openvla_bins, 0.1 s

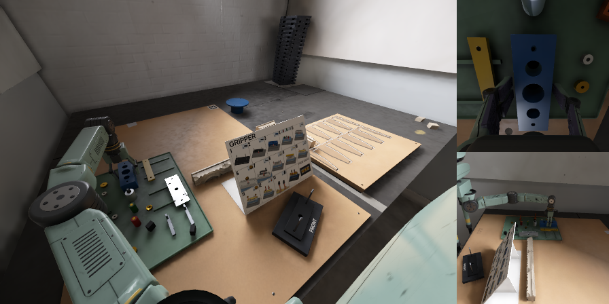R -478 99 733, -1 79 62, -84 33 -43, 74. Base. Camera 576, 0 -79 -62

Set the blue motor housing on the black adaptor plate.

128 128 128 128 128 128 95 128 128 128
